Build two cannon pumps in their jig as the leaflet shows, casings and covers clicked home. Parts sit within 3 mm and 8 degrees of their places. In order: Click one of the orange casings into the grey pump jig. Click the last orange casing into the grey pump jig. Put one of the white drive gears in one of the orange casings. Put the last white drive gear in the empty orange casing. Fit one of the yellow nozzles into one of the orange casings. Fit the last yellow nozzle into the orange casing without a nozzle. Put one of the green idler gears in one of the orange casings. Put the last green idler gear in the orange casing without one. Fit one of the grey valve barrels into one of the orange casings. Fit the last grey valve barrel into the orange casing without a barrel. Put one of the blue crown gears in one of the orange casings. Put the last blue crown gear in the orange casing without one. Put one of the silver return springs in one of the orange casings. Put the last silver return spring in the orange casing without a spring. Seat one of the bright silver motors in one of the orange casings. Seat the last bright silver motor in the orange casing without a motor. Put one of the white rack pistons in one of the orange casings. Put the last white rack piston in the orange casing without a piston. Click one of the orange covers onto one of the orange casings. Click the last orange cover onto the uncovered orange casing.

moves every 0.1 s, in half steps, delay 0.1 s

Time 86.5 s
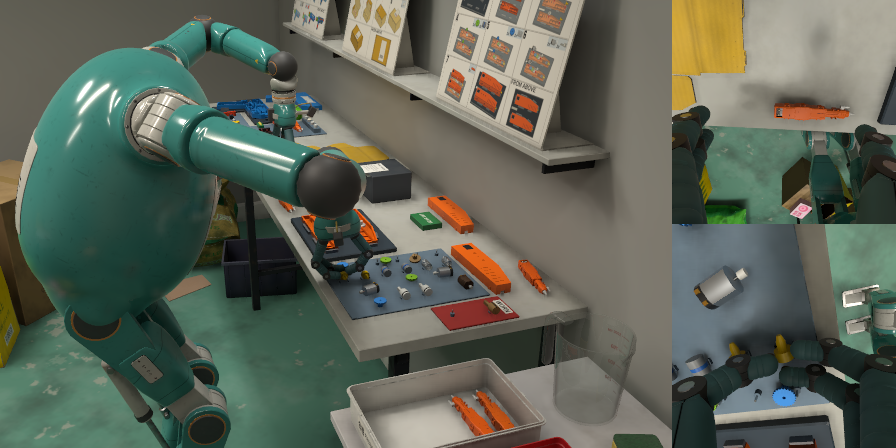C523 R499664563509599504401510490004t500486630i512513631m488503629e495589487 L466639681500600500530500405126t500575645i512426647m488426647e410568729

R488474563502498506500
R483484589503498510500
R482490601503500510500
R480494599503500510500
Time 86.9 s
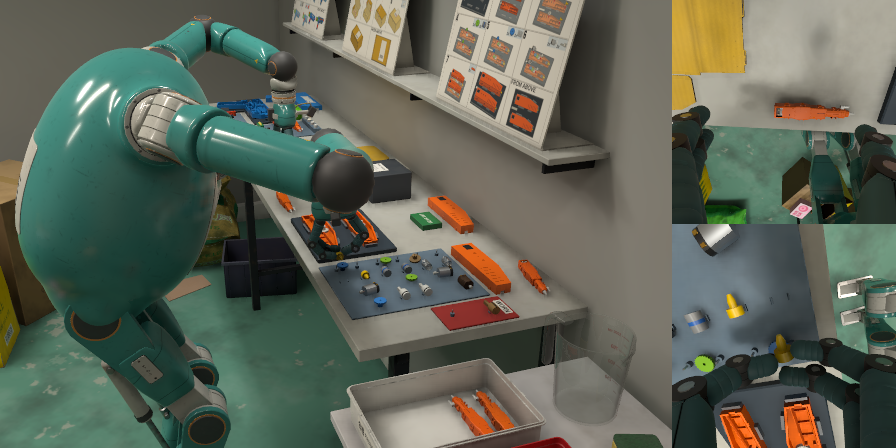C523 R496658575505600506401506489004t500486630i512513632m488503629e501591497 L466639681500600500530500405126t500575645i512426647m488426647e410568729

R481500585503500510500
R485508561500502508500
R492518535
R497518514502500502500
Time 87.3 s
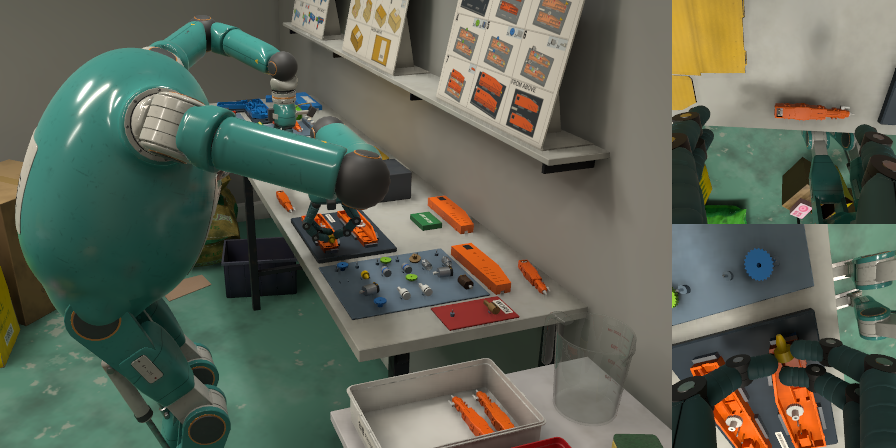C523 R492658593498600507400499490004t500487630i512513632m488503629e507597516 L466639681500600500530500405126t500575645i512426647m488426647e410568729

hold
R500502500
Ri500494497
hold
